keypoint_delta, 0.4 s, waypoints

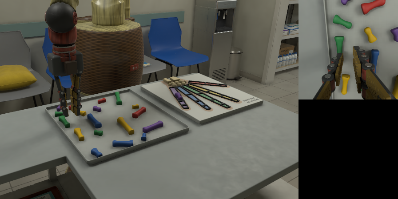R -237 414 854, 1 100 0, 81 0 58, 20. Base. Camera 1289, 1 40 91, 100 -2 0

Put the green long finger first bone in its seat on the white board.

R487508495497500499499500497 B501499500
